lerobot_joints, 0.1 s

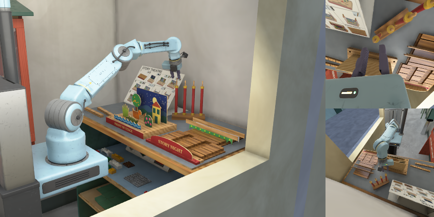R joints -24 60 -50 39 30 83 126, 804 143 260, 38 15 -91, 38 -93 0, 26. Torso joints 586. Camera -467 -1150 603, 64 71 -28, 75 -67 1
{"j1.pos": -23.6, "j2.pos": 60.3, "j3.pos": -50.2, "j4.pos": 39.4, "j5.pos": 29.6, "j6.pos": 83.2, "j7.pos": 126.3, "grip.pos": 36, "t1.pos": 585.5}

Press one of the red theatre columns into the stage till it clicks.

{"j1.pos": -23.7, "j2.pos": 60.3, "j3.pos": -50.1, "j4.pos": 39.5, "j5.pos": 29.7, "j6.pos": 83.0, "j7.pos": 126.1, "grip.pos": 36, "t1.pos": 585.5}
